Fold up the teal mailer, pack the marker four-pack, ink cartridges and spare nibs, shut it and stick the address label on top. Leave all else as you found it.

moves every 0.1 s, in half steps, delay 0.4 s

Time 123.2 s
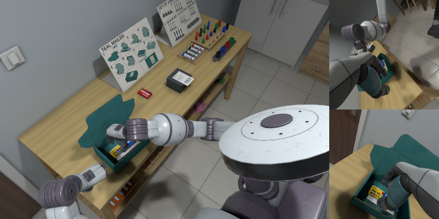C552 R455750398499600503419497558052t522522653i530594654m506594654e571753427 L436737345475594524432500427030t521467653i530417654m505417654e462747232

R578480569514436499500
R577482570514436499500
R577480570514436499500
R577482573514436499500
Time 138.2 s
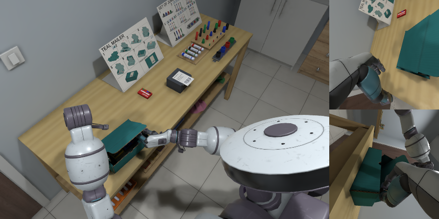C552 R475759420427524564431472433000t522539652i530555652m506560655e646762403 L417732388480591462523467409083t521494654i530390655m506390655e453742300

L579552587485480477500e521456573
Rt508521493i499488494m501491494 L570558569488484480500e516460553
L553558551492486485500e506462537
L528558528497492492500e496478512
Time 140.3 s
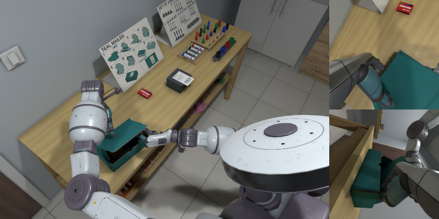C552 R476759420427524564431472433002t521537653i527557653m504561654e647761404 L440758418529573438531432434097t521500654i530383656m506383655e442708321

R529490479t502493500i499522500m501512499 Lt501480500i500511500m500505500
R541484463t501490501i501525500m501518500 Lt500514498i501490498m500494500
R549482456i502519501m502517500 Lt500522498i501486498m500492500
R557482475497500496500t499497500i503509502m501509501 Lt501525497
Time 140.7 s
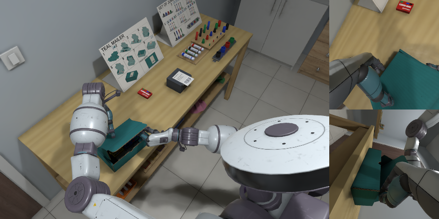C552 R477759422427524564431472433004t521535652i527556652m504563654e649760404 L440759418529573438531432434082t521492655i529390656m506389654e442708321

R567488509495498488500t499501500i503502501 Lt501515497i500497500
R576490541491498482500t499503500e575408565 Lt501507498i500502500
R581490557487496478500t500503500e577386575 Lt500501500i500501500
R564484546482494469500t500503500e549376594 L500502500504500502500t500499502i500504500m500503500
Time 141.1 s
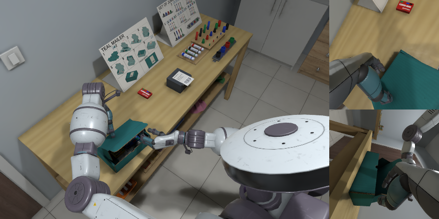C552 R486756415427525564431471433036t522526653i527582654m505582654e659758399 L440759417529573438531432434096t521500653i530383655m506385654e442708321

R535480520478492460500t500503500e506382608 L501504498511500505500t500497502i500504500m500504500
R513478496474494453500t500503500e469414596 L500510496515502505500t500494501i500506500m500505500
R504476484473494451500t500503500e447454574 L498512495519502507500t500489501i500506500m500505500
R498476477473492448500e424498553 L497512496521500508500t500487501i500506500m500505500
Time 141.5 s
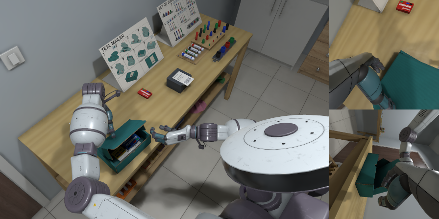C552 R501755421430536561430475433035t521528653i530583654m505583654e670742410 L440759418529573438531432434107t521510651i530383654m506384654e442709321

R495476475472490450500e401536537 L502512496521500508500t500486501i500505500m500505500
R485480468473492455500e387550528 L502512496519502507500t501487500i500505500m500505500
R476488459479494462500e386544525 L502514496519502507500t501487500m500504500
R459494448488496476500 L499508497521500508500t501488500i500504500m500504500
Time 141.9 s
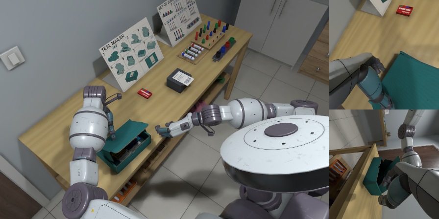C552 R506751422443565549427487433031t522531653i530583654m505583654e667724429 L440760417525579445533439428097t521507653i530389654m506389654e440711316

R446506439495498488500 L502512496521500508500t501494501i500506500m500503500
R435514433 L502514496521502508500t504487501i500510500m500505500
R430518435m499508502 L504518497521500508500t508478500i500514499m500508499
R427520436m499510503 L504520497517500506500t509473499i500514498m500509498
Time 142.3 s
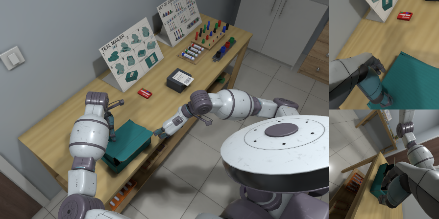C552 R504748413466588532429499429029t522532653i530583654m506581654e642734435 L440762417519588457536453420079t519495653i530396654m506395655e437715306

R430518435m500503501 Lt505476497m500507498
R441514443m500499500 Lt502505500i500488501m500495501
R457512456 Lt501510501i500484502
R473508473 L502508501502498501500t501513501
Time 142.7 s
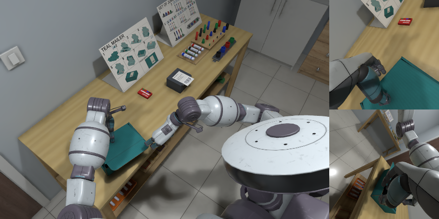C552 R494751401469590531430500429030t522532653i530583654m506582654e628742433 L440764417514593466537463415063t517487653i530406654m506401654e436718300

R488504487 Lt501509500i500497500
hold
Lt500503500
Lt500501500
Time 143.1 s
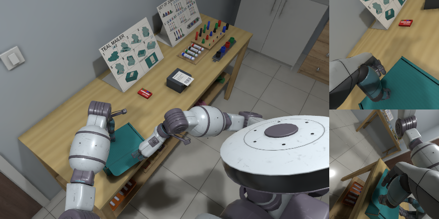C552 R481754388469590531430501429030t522532653i530583654m505584655e610751427 L440765417513594470537467413062t522483653i530400655m506400654e436720298

R485510481500506500500 L504500497502508501500t500499500
R464526451500516500500 L510502494504518502500t499500500
R461538444498518499500 L511502492505518503500t499495500i500501500m500501500
R478544469 L506504492i500503500
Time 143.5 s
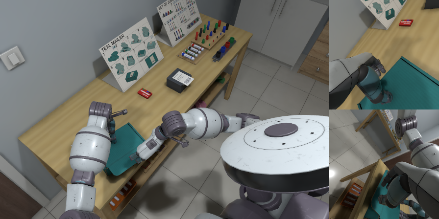C552 R481754387469590531430500429030t522532653i530583654m505583655e609751427 L440765417513595470538468413069t522489653i530399655m506400654e436720297

R495548493 L502504496504502500500t500488500i500507500m500504500
R504552502 Lt500482499i500512499m500506499
R501556503 Lt499498500i500498500m500499500
R498558504
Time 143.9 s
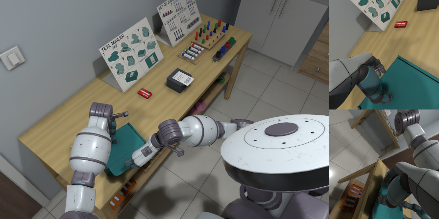C552 R475760379473590533423501436030t522532653i530583654m505583655e603758419 L441765416509595471530470409066t522487653i530400655m506400654e436720295

R496556504 Lt500499500i500496500
R495552506500500500500 Li500498500
R493540510m501504502 L500508500500500500500t500498500i500499500
R492524512 L499508502497500501500m500499500
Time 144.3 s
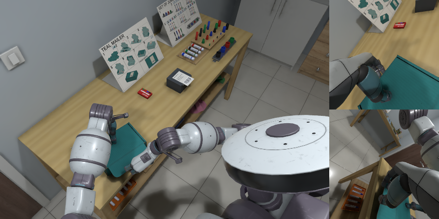C552 R475770379472590534423500436029t521533653i530583654m505582653e608760416 L442764416509596472529470409061t521484653i530402655m506403654e436720295

R493506510 L499506502494500499500t500500501i500499500m500498500
R494500508m500503501 L499504502490500497500t500499500i500501500m500499500
R495494506m499502501 L499500502487498495500t500503500i500497500m500497500
R494486508 L499494502482498495500t501501500i500501500m500499500
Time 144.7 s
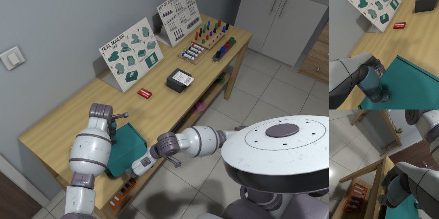C552 R475778379472590534423500436029t521533653i530583654m506582654e610761415 L442764416510595471529470409064t521484653i530400655m506400654e436720295

R493478510 L500492504480500495500t501504500i500498500m500497500
R491470513m499499500 L501492503479500494500t500501500i500502500m500499500
R488464514m499498499e481496506 L501494503479498494500t500504500i500501500m500496500
R487460516m498497499 L502494501479498494500t500502500i500505500m500499500
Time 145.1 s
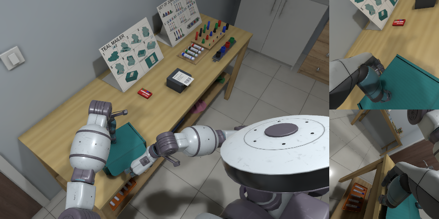C552 R474778380472590534424500435031t521533653i530583654m507586655e609761416 L442764416513592463529461413068t521485653i530396655m506398654e437718302

R487460516m498496499 L502494501479500494500t500505500i500503501m500496500
R488458519498502499500 L500492500479500494500t500503500i500506501m500499500
R488458519495502497500 L500492500482500495500t500504500i500504501m500496500
R488460519492502494500m500497499 L501494498487500495500t500506500i500502501m500493500
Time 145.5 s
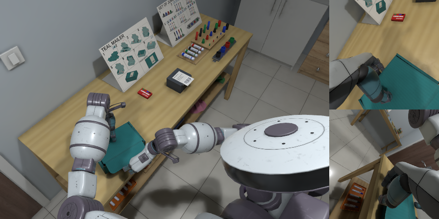C552 R472773382472590534424500435032t521533653i530583654m507586655e607759417 L442762417517586452528449418074t521487653i530390654m506396654e438714308

R486466520492502494500 L501494498490500497500t500507500i500500501m500492500
R485474521492502494500 Lt500502500i500505500m500498500
R484482523492502494500m500498500 Lt501503500i500504500m500499500
R482488522490502493500 L502506496502502501500
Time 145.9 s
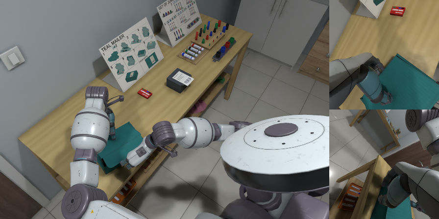C552 R470765384472591532424500435031t521533653i530583654m505584655e602757420 L442760417521578441526438426081t521491653i530387654m506393654e440711316

R487492516492502494500 Lt501502500
R493494510m499498499 L503508495504500502500i501500500
Li500499500
R498494504499502502500 Lt502499500i500498500
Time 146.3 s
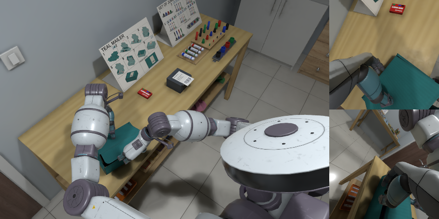C552 R468760388477593527424500435030t521533653i530583654m506583655e596754423 L442759417522575438525434429090t521497653i530387655m506387654e441709319

Lt502498500
Rm498498499
R495492502495504497500 L502508496506502501500t501495501i500502500m500502500
R492490503485506490500 L503510495512504504500t501491501i500503500e487508473
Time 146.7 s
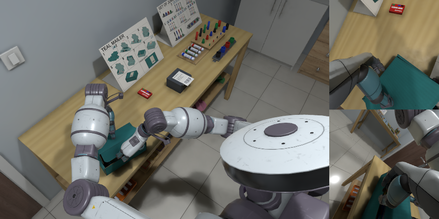C552 R466759389481595524424501435030t521533653i530583654m506583655e593753423 L442759417522576438525434429093t520500653i530388655m506387654e441709319

R491490504483506489500 L504512493515504505500t501484501i500507500m500504500
R492494503487504491500 L500510496515502505500t501480501i500510501m500506500
Rm500501500 L499510497513502505500t501489501i500506501m500503500
R499498502496500498500 L500510496513502505500t501495500i500504500m500503500
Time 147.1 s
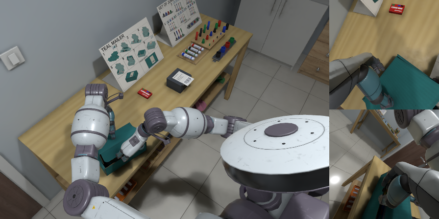C552 R466759389482596523423501436030t521533653i530583654m505583655e593753423 L442759417521576439525435428093t520501653i530387655m506387654e441710319

R503498499500500500500m501502500 L502510496514500503500t500499500
R505498494504500504500 L502512496514500503500
R509496487508502506500 L500512496513502505500t500496500i500503500m500502500
R514494480508502506500m500501501 L498512495515502505500
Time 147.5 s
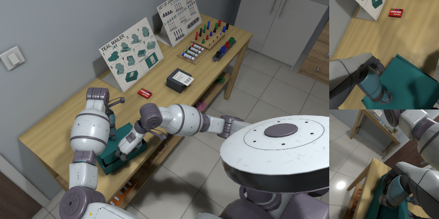C552 R465758389489598514422500438029t521533653i530583654m505581654e589752423 L442761416517582446525443422075t521488654i530392655m506392654e438712312

R518492473508500506500 L499508497518500505500
R522488471508498506500 L499508497516500504500i500502500m500502500
R522484471508500506500 L499508497516502504500t500495500i500502500
R522480471506500505500 L499510497516502504500t500494500i500503500m500502500
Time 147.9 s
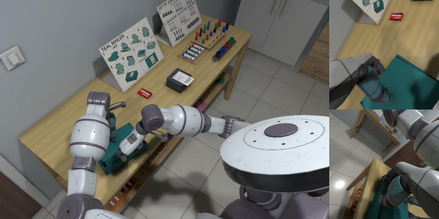C552 R467758387487598517422500438030t521533653i530583654m506583654e591753423 L442763416514587453526451417074t521489654i530394655m506394654e437715306

R521480472504500504500 L499510497516500504500t500492500i500503500m500502500
R518478478 L501506498515500505500t500491499i500504499m500503499
R512484486 L501506498512502504500t500490499i500505500m500503500
Lt500489499i500506500m500504500
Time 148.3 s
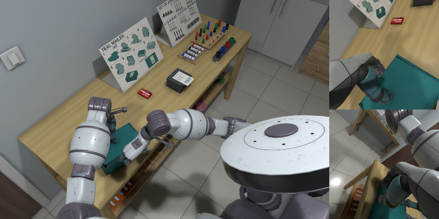C552 R471755382482596522422500438030t521533653i530583654m506584655e593754422 L442764416512592462527460412072t522488654i530396655m506396655e436717301

Lt500489499i500507500m500505500
Lt500488499i500509499m500505499
R500500500 Lm500504500
Rt500498501i500503501 Li500508499m500503500
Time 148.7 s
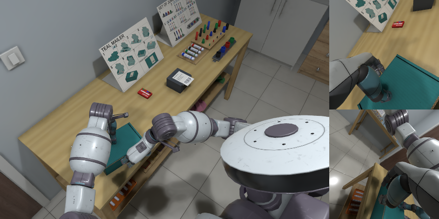C552 R475751377480595524422500438030t521533653i530583654m506584655e593754422 L442765416509595471527470409063t522483653i530400655m506400654e436720295

Rt500488502i501516503m500509501 Lt501490499i500509499m500503500
Rt500472502i502530503m501524502 Lt501489499
Rt501465500i503539499m502535502 Li500509499m500502500
Rt500467497i503527497m503536499
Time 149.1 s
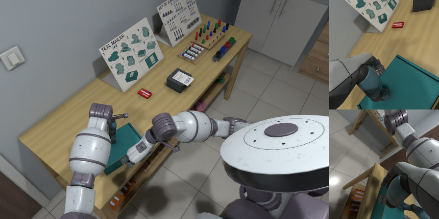C552 R475751378480595524422500438030t521533653i530583654m506584655e593754422 L442765416509595471527469409056t521479653i529401655m506405654e436720295

Rt500479496i502516496m502524497 L500504500502500501500
Lt501489499i500510499m500501500
hold
Rt500501500i500502499m501500500
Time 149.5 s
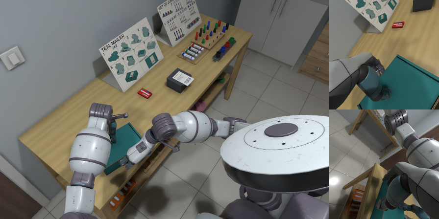C552 R475751377480595524422500438083t521507656i532614657m507607657e593754422 L442765416509595471527469409053t521478653i529402655m506408654e436720296

R509502513505496498500t500504501i500498500m500496500 L500490500t500493499i500508499
R524504532511488496500t500507501i500495500m500492500 L496466503t500495499i500507499
R545504557518480496500t500509501i501494499m500490500 L494436508t500504500i500499500m500497500e487468509
R564506577523474494500t500510500i501497498m500489500 L493414510t499503501i501498501m500499501e485456517
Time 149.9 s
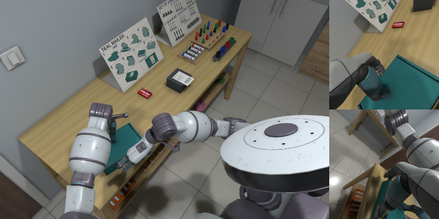C552 R475751377480595524422500438119t521486652i533626655m509630654e593754422 L442765416509595470527469409051t522477653i529403655m506409654e436720296

R575508592529470492500t500511500m500489500 L487420504503512499500t500498501i500502501m500503501
R580508599531466491500t500511500i500497499m500489500e595436551 L476440495508530497500t500493500i500507500m500508500
R581510601532464489500t500511500i500493500m500489500e598434545 L460462482512548495500t500490500i500510500m500510500
R581512601534464490500t500511500i500490500m500489500 L450470475514558494500t500489500i500511500m500511500
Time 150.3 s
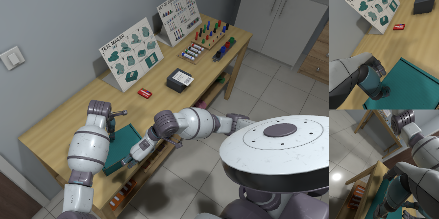C552 R481752386480593531429508430103t522496653i533617657m509621654e603747430 L441756417508595471527470409045t522473653i529408654m506408654e433714297

R582510604534466490500t500511500i500489500m500489500 L447476471516562495500t500497500i500510500m500505500
R584510603532466489500t500510500i500490500m500490500 L448476474517564493500t500497500i500504500m500505500
R584510603531466491500t500509500i500490500m500490500 L448478474517566493500t500500499m500501500
R584512605533466492500t500509500i500489500m500489500 L448480474516566495500t500493498i500503499m500503499
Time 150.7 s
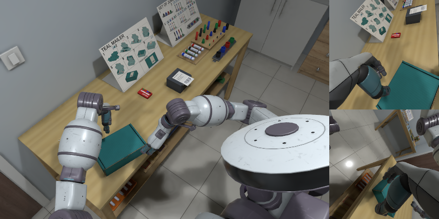C552 R495753405475586544446525420083t522507653i534613655m509609654e618737438 L436744416504597475508474404033t522468653i530414654m506415654e431710295

R584510605534466490500t500509500i500489500m500489500 L449480472514562494500t500499500i500502500m500502500
R583510602534464490500t500509500i500489500m500495500 L451478473513558496500t500499500i500502500m500501500
R582510604534464490500t500503500i500494500m500496500 L459482479511550496500t501491498i500507498m500504499
R585512606533466492500t500503500i500495500m500497500 L470486485508538497500t500501501i500499500m499500500
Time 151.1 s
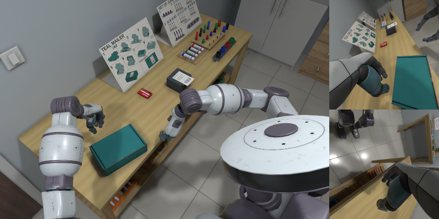C552 R512755428466576556469547418057t522520653i534599655m509595654e641720444 L425739411499599486463487408020t522462653i530422655m506422655e429709289

R585510606531466491500t500499500i500498500m501500500 L484494492504522497500t500499500i500501500m500501500
R585510606531464491500t500506499i500495499m500497499 Lt499505501i500496501m500498500
R584510605534464490500t500501500i500499500m500499500
R583510607533466492500t500503500i500498500
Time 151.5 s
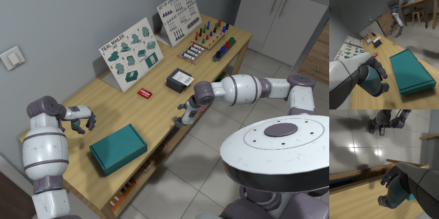C552 R528756451454563563492568427036t522530653i534586655m509586654e662700444 L415735406499600498428498430013t522458652i530426654m506424654e428707290

R584510605533466492500t501509498i499496499m500496499 Lm500500501
R583510607533466492500t500501500i500501500m500501500
R562514599529470492500i500502500m500501500
R530520587521478495500t499495501
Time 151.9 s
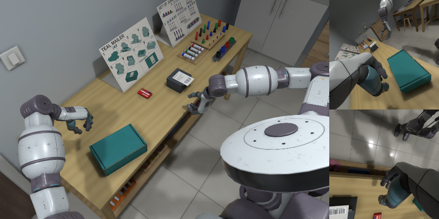C552 R547758476439549563515585449030t522532653i534583655m509583654e679674439 L414734405500600500422501438016t521460653i530424654m506424654e428706292

R497528568513488497500
R474528547505496498500
R470520523
R483508507 L498500499
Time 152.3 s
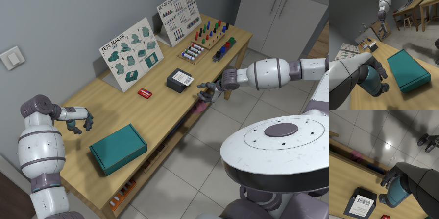C552 R560760498427539557528592473028t522534653i534583654m509583654e683664436 L414734405500600500422500438016t521460653i530424654m506424655e428706292

hold
R499500497
hold
hold
